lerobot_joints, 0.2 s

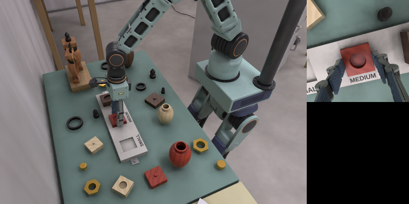R joints -13 29 -17 111 16 36 -14, 511 -6 953, 10 1 -99, 1 -100 -1, 58. Torso joints 400. Base. Camera 633 652 1673, -28 -65 -70, -92 40 0
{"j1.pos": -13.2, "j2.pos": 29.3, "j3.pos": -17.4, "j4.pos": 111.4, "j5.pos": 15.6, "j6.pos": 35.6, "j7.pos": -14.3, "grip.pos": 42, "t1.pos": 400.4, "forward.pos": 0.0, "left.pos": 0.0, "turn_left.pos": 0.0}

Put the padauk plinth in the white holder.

{"j1.pos": -13.1, "j2.pos": 29.2, "j3.pos": -17.4, "j4.pos": 111.5, "j5.pos": 15.6, "j6.pos": 35.6, "j7.pos": -14.4, "grip.pos": 51, "t1.pos": 400.4, "forward.pos": 0.0, "left.pos": -0.1, "turn_left.pos": 0.0}
